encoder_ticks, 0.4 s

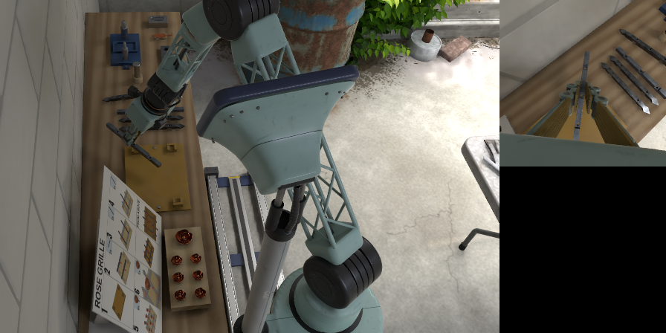R joints -33 38 116 77 8 96, 691 481 834, 26 33 -91, 68 -73 -7, 13. Torso joints 31. Base. Camera -533 453 2185, 61 -19 -77, -17 -98 11
1675,2479,3371,2920,2141,3141,13,31,0,0,2048

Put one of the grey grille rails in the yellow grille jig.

1620,2461,3407,3020,2034,3250,0,31,0,0,2048
